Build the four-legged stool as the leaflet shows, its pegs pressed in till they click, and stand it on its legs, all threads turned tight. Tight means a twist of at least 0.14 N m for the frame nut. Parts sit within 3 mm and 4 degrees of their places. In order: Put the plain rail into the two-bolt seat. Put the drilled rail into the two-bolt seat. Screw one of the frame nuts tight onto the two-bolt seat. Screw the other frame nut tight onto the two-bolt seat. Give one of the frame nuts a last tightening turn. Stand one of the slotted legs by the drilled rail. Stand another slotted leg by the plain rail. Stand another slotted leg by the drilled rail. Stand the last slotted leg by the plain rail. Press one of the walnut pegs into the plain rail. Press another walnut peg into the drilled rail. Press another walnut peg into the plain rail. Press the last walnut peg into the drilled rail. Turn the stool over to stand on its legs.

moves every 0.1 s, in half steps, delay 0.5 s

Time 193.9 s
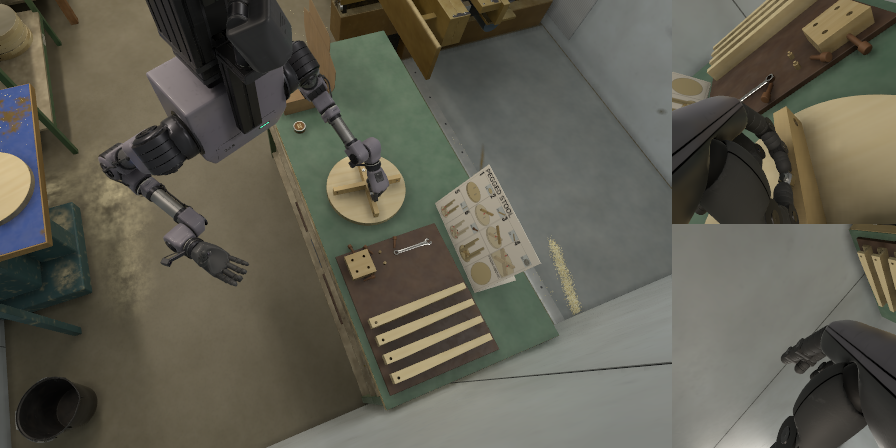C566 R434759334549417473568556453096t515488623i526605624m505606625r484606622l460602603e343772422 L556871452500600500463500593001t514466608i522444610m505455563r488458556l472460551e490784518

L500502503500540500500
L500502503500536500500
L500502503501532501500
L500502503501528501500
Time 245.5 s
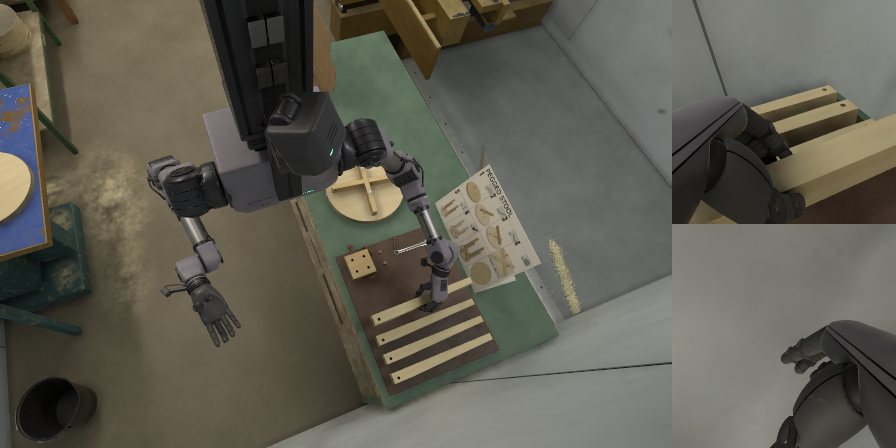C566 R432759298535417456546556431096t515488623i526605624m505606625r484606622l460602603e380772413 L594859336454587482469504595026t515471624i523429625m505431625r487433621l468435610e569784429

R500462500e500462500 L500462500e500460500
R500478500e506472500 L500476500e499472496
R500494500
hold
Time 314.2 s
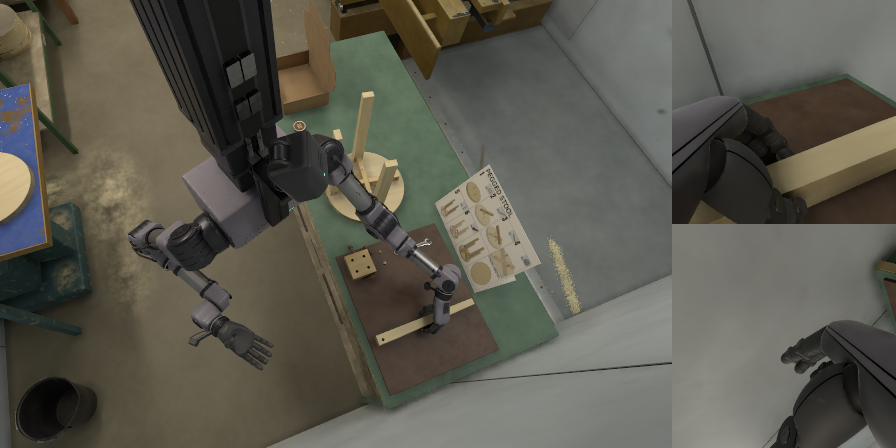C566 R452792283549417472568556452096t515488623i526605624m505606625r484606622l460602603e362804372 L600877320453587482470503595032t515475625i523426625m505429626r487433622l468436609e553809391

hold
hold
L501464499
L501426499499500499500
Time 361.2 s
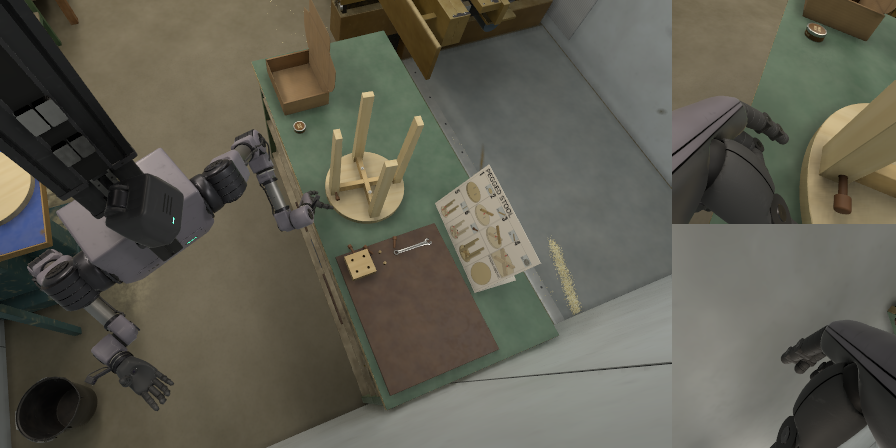C566 R385792257549417472568556453096t515488623i526605624m505606625r484606622l460602603e294804345 L503870444570565531561469427063t515507624i525400626m505457574r489460566l473462559e437798460

L534510515
L534510509500502500500
L532510508
L530508508
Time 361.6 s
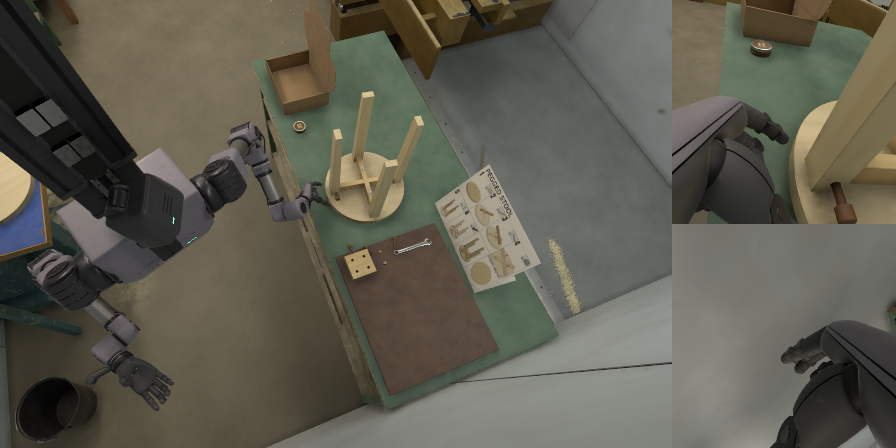C566 R385792257549417472568556453096t515488623i526605624m505606625r484606622l460602603e294804345 L504872451570569520538488408063t515507624i525400626m505457574r489460566l473462559e433793464

L518504505
hold
hold
hold
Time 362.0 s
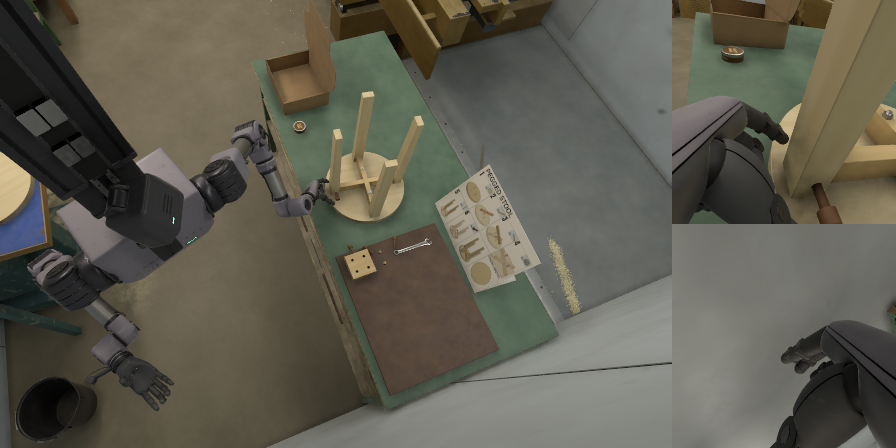C566 R385792257549417472568556453096t515488623i526605624m505606625r484606622l460602603e294804345 L510874455569571517530493405063t515507624i525400626m505457574r489460566l473462559e438792464

L503502500t501498500i500502500
L504504501t500495500i499506500
Lt500492500i499509500
L501502501t500490500i499510500
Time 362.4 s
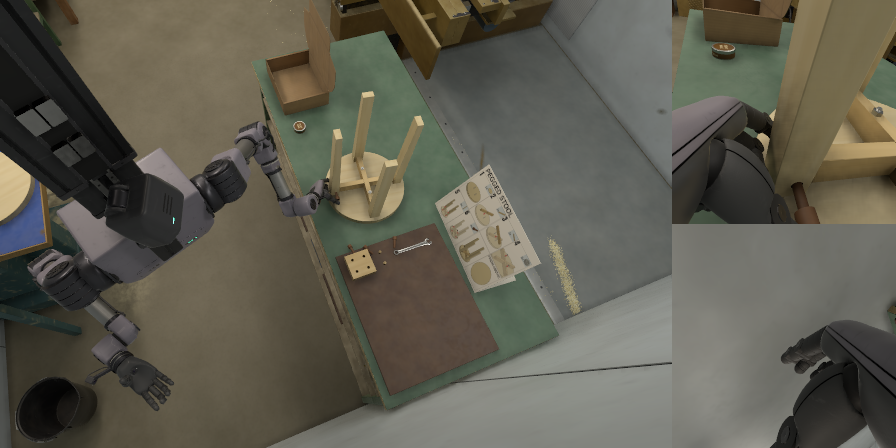C566 R385792257549417472568556453096t515488623i526605624m505606625r484606622l460602603e294804345 L515875456569571517531493405063t515507624i525400626m505457574r489460566l473462559e441793464

Lt500489500i499510500
L500500503t500497500i500503500
L501500504t501485501i499515500m500500498r500499498l500500499
L500500506t502470499i498528498m500500497r500500497l500500497
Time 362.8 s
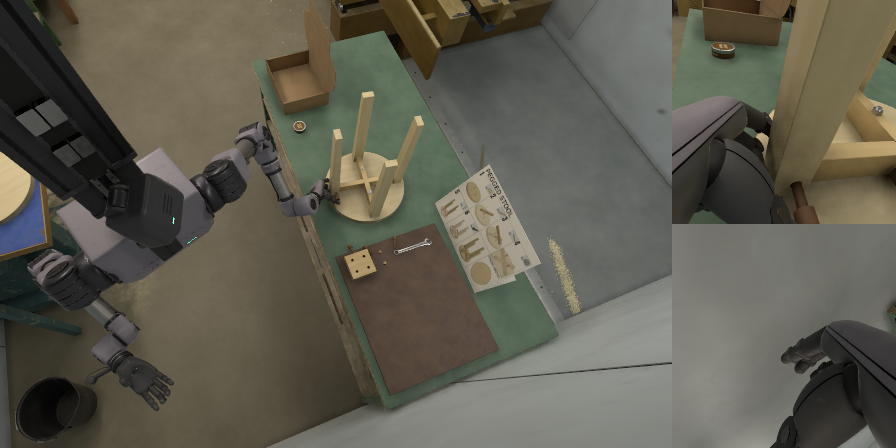C566 R385792257549417472568556453096t515488623i526605624m505606625r484606622l460602603e294804345 L515876456569571517531493405059t515504624i525403626m505457574r489460566l473462559e441793464

Lt503458495i497538493m500500497r500500497
L500500503i497536493m500500497r500500497
L500500503t505461492i497538490m500500497r500500497l500500498
Lm500500497r500500497l500500498
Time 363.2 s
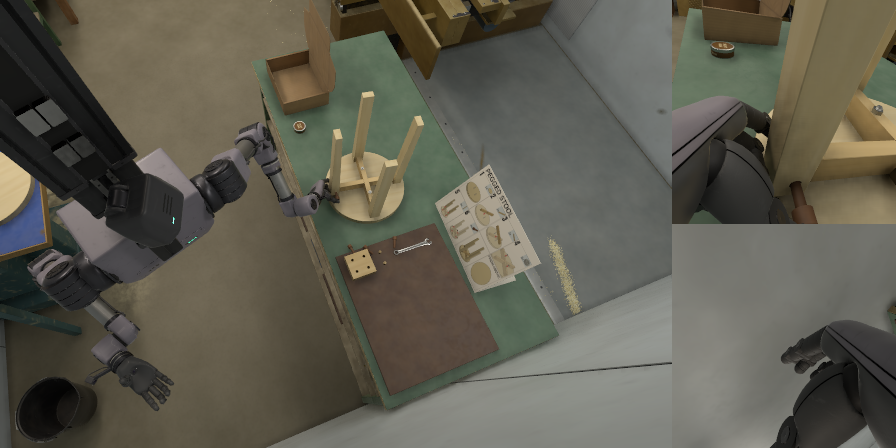C566 R385792257549417472568556453096t515488623i526605624m505606625r484606622l460602603e294804345 L515876456569571517531492405051t514499624i524410625m505457574r489460566l473462559e441793463

L500500503t506463492i497537490m500500497r500500497l500500498
L499498501t505468493m500500497r500499497l500499498
L499498501t505471493m500500497l500499498
Lm500500497r500499498l500499498
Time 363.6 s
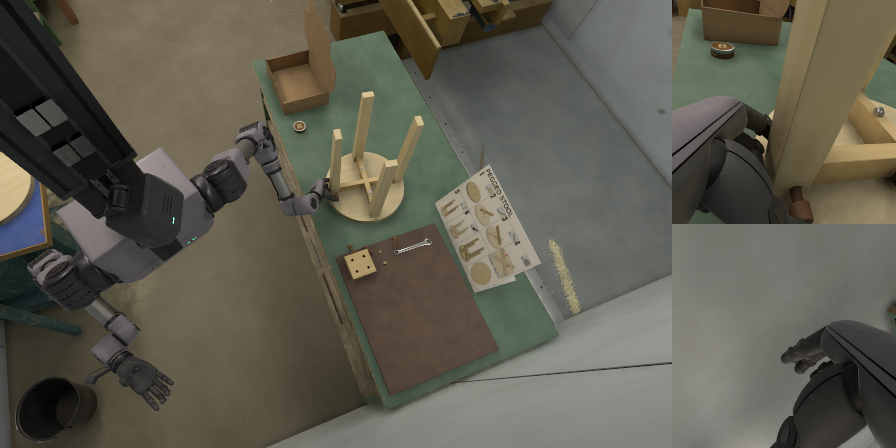C566 R385792257549417472568556453096t515488623i526605624m505606625r484606622l460602603e294804345 L515876457569571517531492405041t512492625i524416626m505457571r489460562l473462556e441793464

Lt505470493r500499498l500499498
Lm500499498r500499499
Lr500498499l500499499
Lm500499499
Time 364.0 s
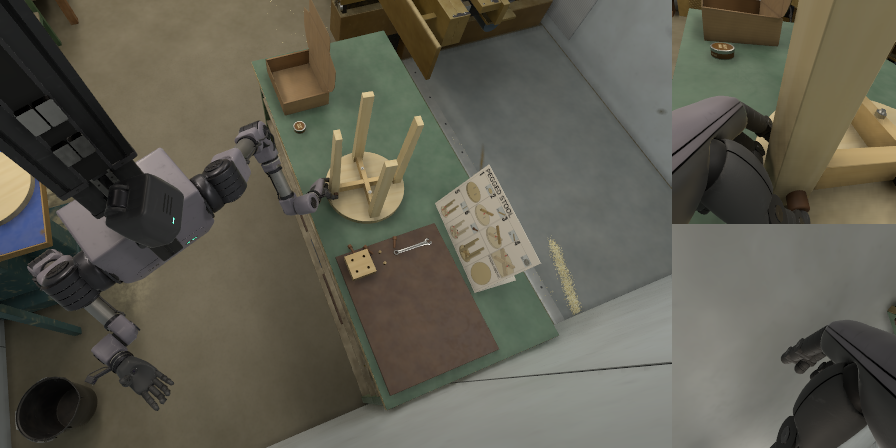C566 R385792257549417472568556453096t515488623i526605624m505606625r484606622l460602603e294804345 L515876458569571517531492405031t513484624i523421625m505456567r489460558l473462554e442792464

hold
Lt503480497i498522496
Lt501495500i500505500r500501500
Lt500501500i500499500
hold
Lt500501500
Li500499500
Lt500503500i500497500
Lt501505500i501495500m500501504r500501504l500501503
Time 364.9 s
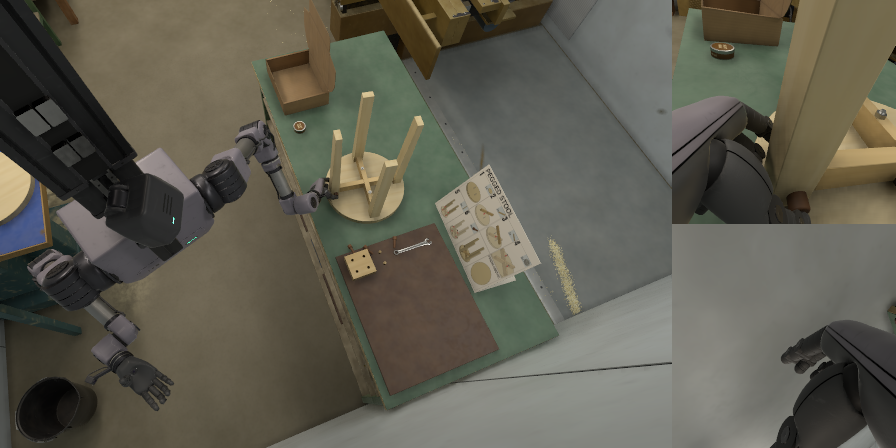C566 R385792257549417472568556453096t515488623i526605624m505606625r484606622l460602603e294804345 L515876458569571517531492405033t513486625i523420626m505455563r488457556l472460551e442792464

Lt501504500i500497500m500500506r500502506l501502505
Lt501502500i500499500m500500506r500503507l501502506
L494498500t501500500i500502500m500500506r500501506l500501505
L475492497m500501505r500500504
L456486492m500501504l500500502
L449484491r500500501
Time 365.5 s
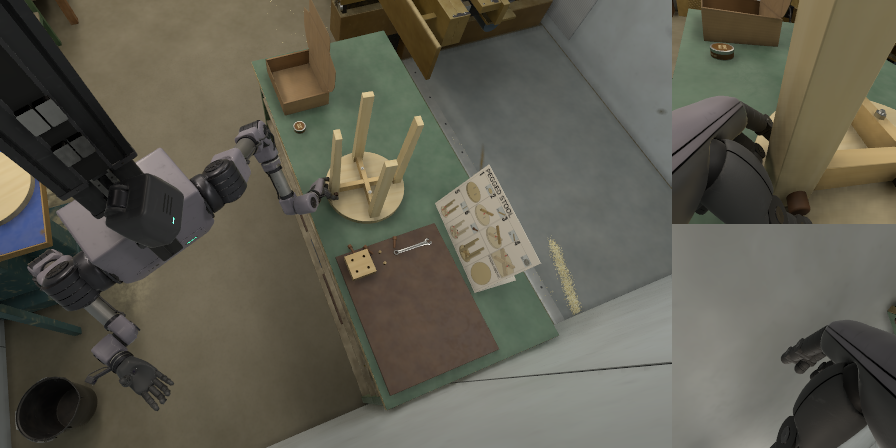C566 R385792257549417472568556453096t515488623i526605624m505606625r484606622l460602603e294804345 L515876458569571517531493405040t514491625i524415626m505456565r488458558l472461553e442792464

L456486492t500499500m500500501r500500501
L477492497
hold
hold
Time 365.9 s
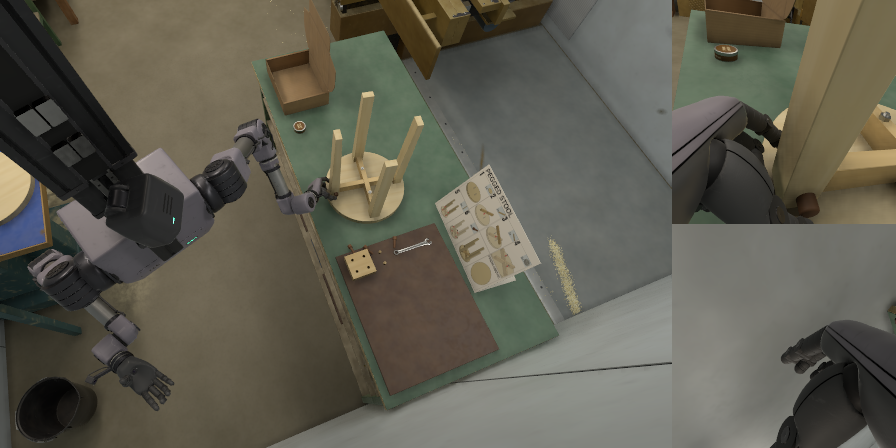C566 R385792257549417472568556453096t515488623i526605624m505606625r484606622l460602603e294804345 L511874458569571517531492405040t515491625i524416626m505456572r489460565l473462558e440791465

hold
hold
hold
L500502500
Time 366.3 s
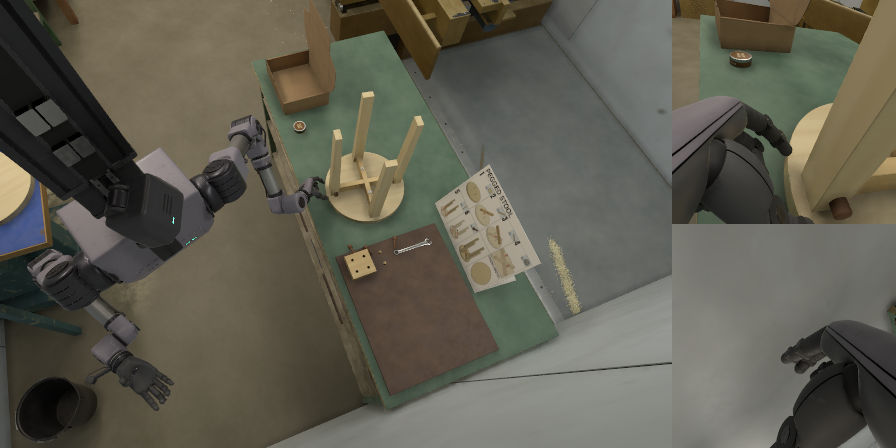C566 R385792257549417472568556453096t515488623i526605624m505606625r484606622l460602603e294804345 L504872456569571517531493405039t515491625i524416626m505457574r489460566l473462559e434788467

hold
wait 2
L500496486489480486500t500501500i500502500
L500492472475458471500t500497500i499506500
L502492465471450467500t500494500i499509500
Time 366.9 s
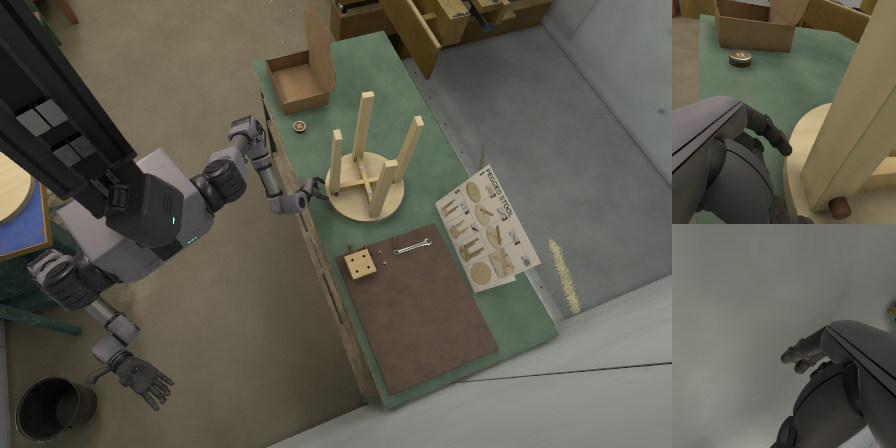C566 R385792257549417472568556453096t515488623i526605624m505606625r484606622l460602603e294804345 L504872456569571517531493405039t515491625i524416626m505457574r489460566l473462559e434789467

L505492468472448466500t500491500i499511500
L506492466474450467500t500491500i499511500
L508492465472450468500t500492500i499505500
L510492465472450466500t500499500
L515492466472448466500t501492498i499511497m500500499r500500499l500500499
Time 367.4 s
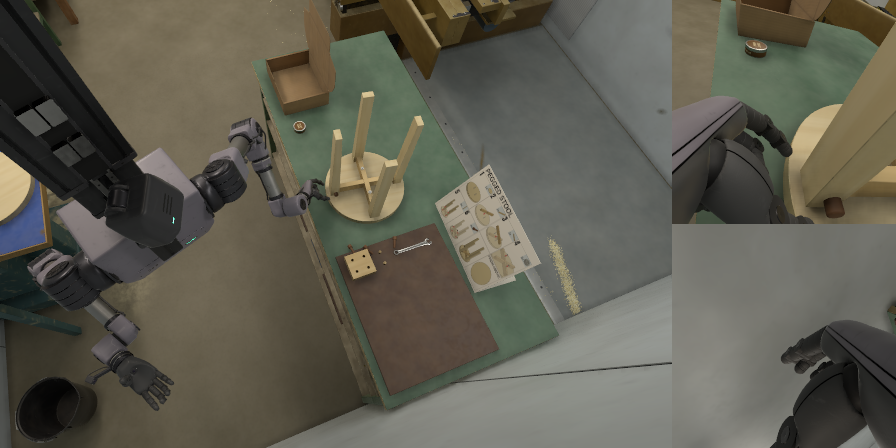C566 R385792257549417472568556453096t515488623i526605624m505606625r484606622l460602603e294804345 L504871453573565521543480412038t515491625i524419626m505457574r489460566l473462559e435791465

L515494466474448467500t500499500i500502500m500500501r500500501l500500501
L516494468475450466500t500496500r500500501
L516494465475450466500t501493499i500504499m500500499r500500499l500500499
L517494466474448467500t500498500i500498500m500499500r500500499l500500499
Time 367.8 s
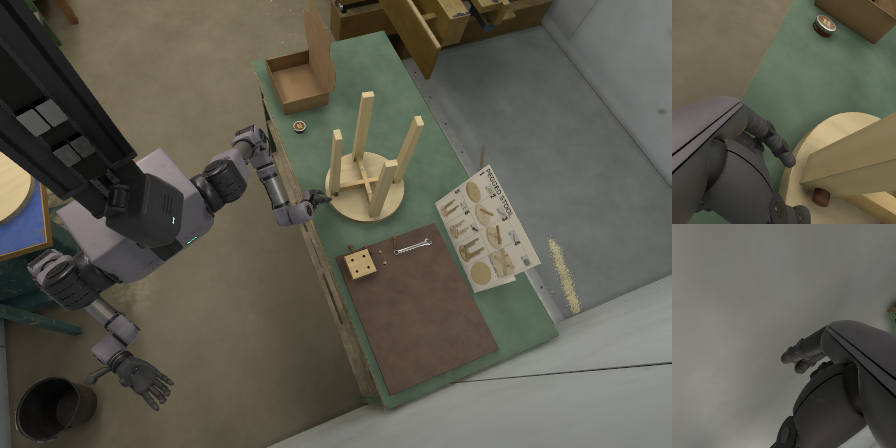C566 R385792257549417472568556453096t515488623i526605624m505606625r484606622l460602603e294804345 L505869447577552538563450441021t515480625i522431626m505457574r489460566l473462559e438796462

L520496466474448467500m500499500l500500499
L520496466475448466500m500500501r500500501l500500501
L520496466475448466500
L522494468474448467500
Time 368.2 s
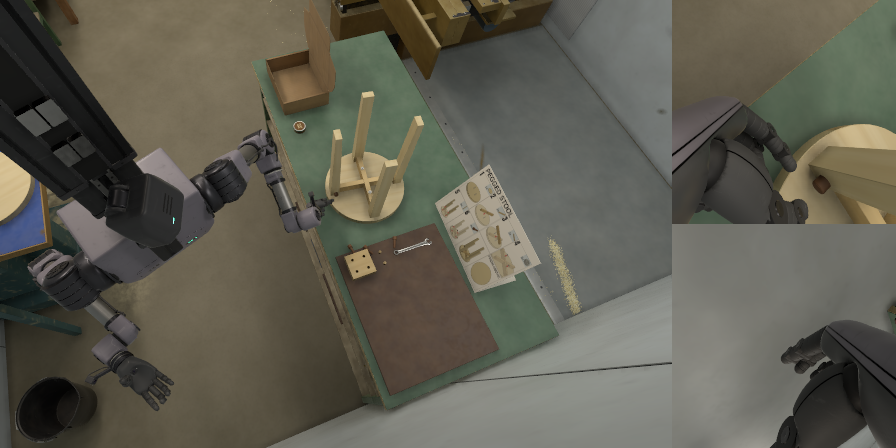C566 R385792257549417472568556453096t515488623i526605624m505606625r484606622l460602603e294804345 L508867440570541558562425479016t515477624i522435625m505457574r489460566l473462560e445799459

L523494469474448467500
L523496469475448469500
L522498468475446469500
L522496471475448469500
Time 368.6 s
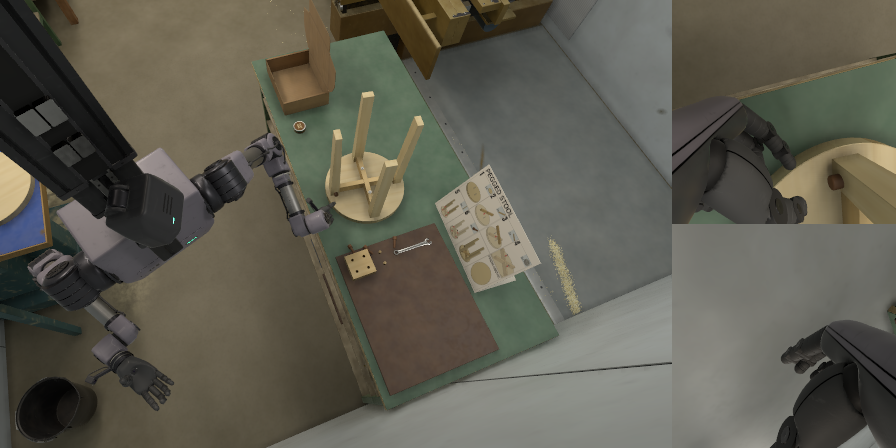C566 R385792257549417472568556453096t515488623i526605624m505606625r484606622l460602603e294804345 L512866433553538576541410516015t515474624i522433625m505456574r489460565l473462559e452800456

L524496473475448469500
L527498474475446469500
L526498475474446470500
L524498476474448470500
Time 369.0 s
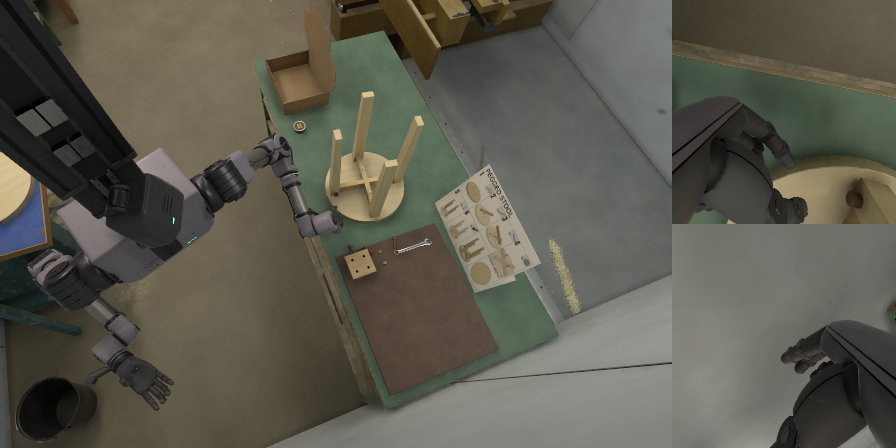C566 R385792257549417472568556453096t515488623i526605624m505606625r484606622l460602603e294804345 L516865426530543585505410544015t515475624i522433625m505456574r489460566l473462560e459798455

L524498479475448471500
L524500479474446470500
L526500481474448470500
L524500482474446470500
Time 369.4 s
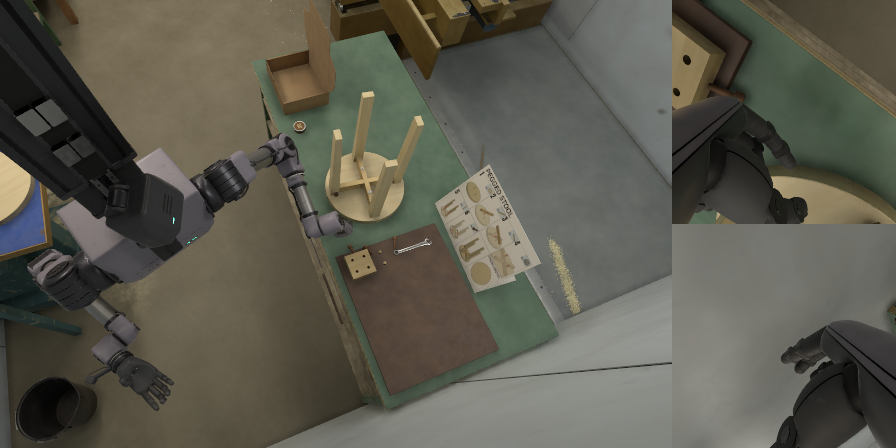C566 R385792257549417472568556453096t515488623i526605624m505606625r484606622l460602603e294804345 L520865420507555583464423553015t515475624i522433625m505456574r489460566l473462560e464796454

L526500483472446471500
L526500483472446471500
L524500485472446471500
L521502485471446473500
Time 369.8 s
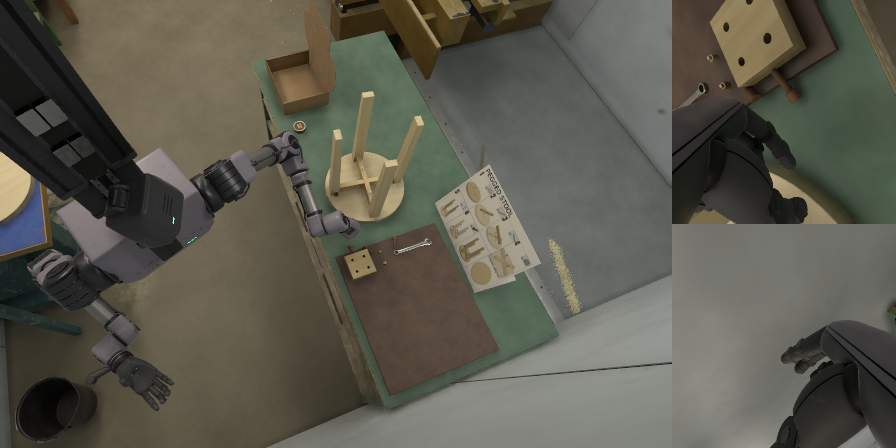C566 R385792257549417472568556453096t515488623i526605624m505606625r484606622l460602603e294804345 L525865414489571570429446544015t515475624i522433625m505456574r489460566l473462560e468793455

L521500488471448473500
L523500489471448473500
L521502490468448473500
L520502489468448473500
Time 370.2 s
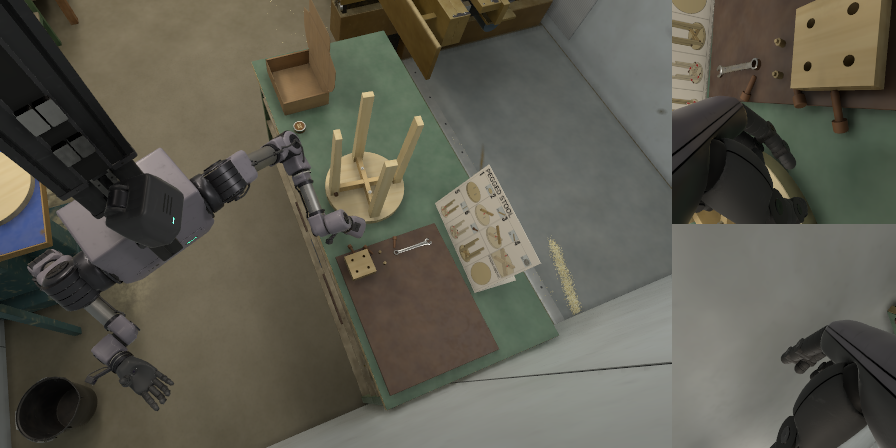C566 R385792257549417472568556453096t515488623i526605624m505606625r484606622l460602603e294804345 L531865410482586547406471518015t515475624i522433625m505456574r489460566l473462560e468793455

L519502490469448474500
L519502490468448473500
L519502490466448471500
L517502489466450474500
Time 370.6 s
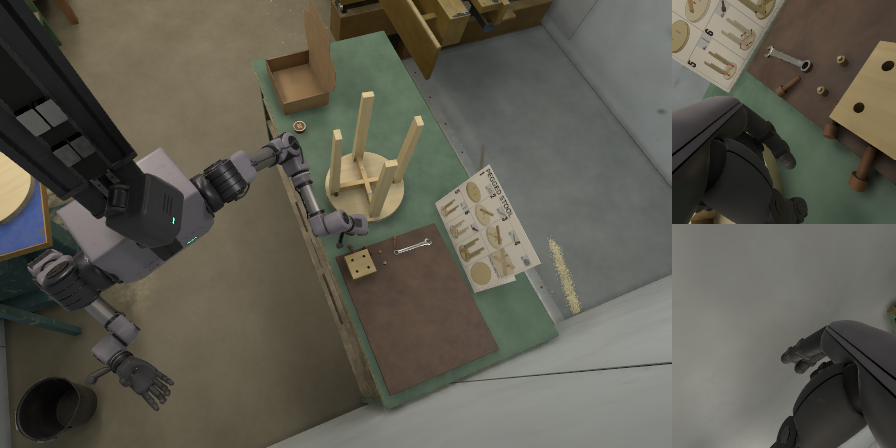C566 R385792257549417472568556453096t515488623i526605624m505606625r484606622l460602603e294804345 L536866406488597520402491482015t515475624i522433625m505456574r489460566l473462560e467795454

L517504489466448474500
L517508489468450475500
L511528492476464481500
L507544496486480488500
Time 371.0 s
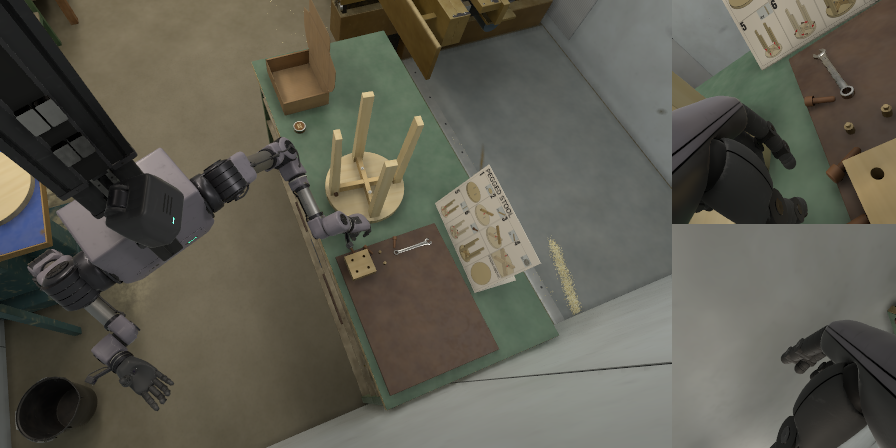C566 R385792257549417472568556453096t515488623i526605624m505606625r484606622l460602603e294804345 L541866403503600496414500449015t515475624i522433625m505456574r489460566l473462560e463799452

L501534499494490494500
L500512500
L500500500500500500500
hold
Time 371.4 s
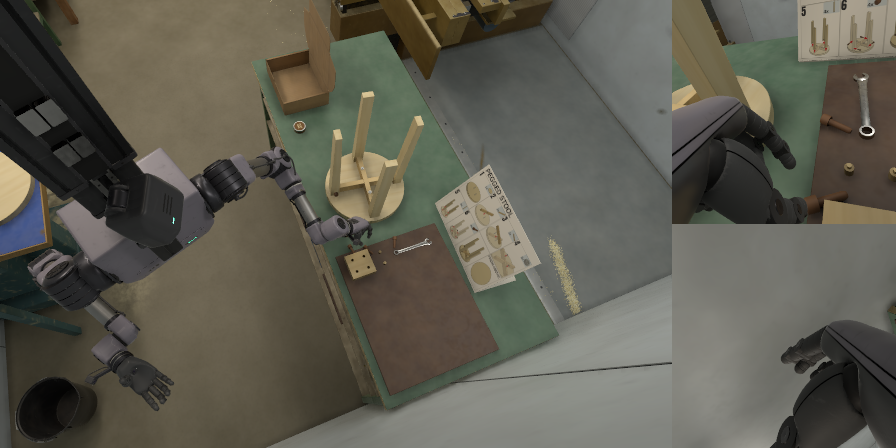C566 R385792257549417472568556453096t515488623i526605624m505606625r484606622l460602603e294804345 L546867399531592476443497418015t515475624i522433625m505456574r489460566l473462560e459807446

L500502500
L500508506499502499500
L498512507
L500518506500502500500
